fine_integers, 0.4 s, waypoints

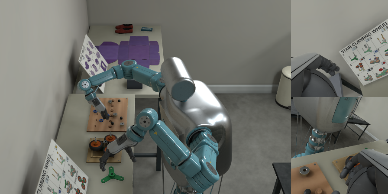R 382 -391 78, -28 -6 -96, -24 97 1, 18, tips 16 23 106, 17 68 107, 6 43 74. L 464 327 423, 0 0 -100, -100 0 0, 96, tips 15 12 123, 21 -106 124, 4 -106 125. Base. Camera 668 1327 1437, -24 -78 -58, -96 29 0
38231,-39109,7798,3452,-28358,421,1781,1640,2291,10571,1726,6795,10664,648,4349,7355,46405,32743,42252,22211,-22208,9,9600,1520,1198,12310,2116,-10569,12423,409,-10623,12528,0,0,0

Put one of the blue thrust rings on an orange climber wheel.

37029,-49246,4775,-3127,-27043,-639,1972,1637,2214,10653,1640,7128,10725,649,4356,7404,46374,32757,42276,22216,-22206,4,9600,1520,1198,12310,2116,-10569,12423,409,-10624,12528,-4,-10,-1
